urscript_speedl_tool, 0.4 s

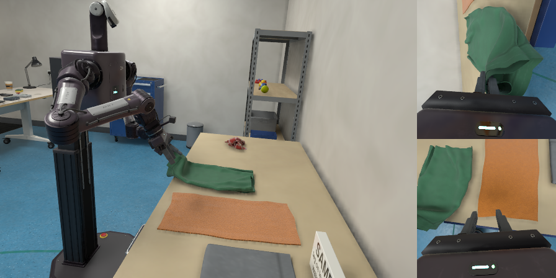R -123 434 1100, 52 85 4, 6 0 -100, 42. L -122 527 1407, 85 50 -12, -50 86 7, 5. Base. Camera 1417, 2 29 96, 100 -6 0

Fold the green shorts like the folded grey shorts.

speedl(in_tool([0.000, 0.000, 0.000, 0.00, 0.00, 0.00]), a=5) # right
rq_move(157) # right
speedl(in_tool([0.000, -0.100, 0.028, -0.32, 0.00, 0.00]), a=5) # left
rq_move(239) # left
set_base([0.000, 0.000, 0.000])
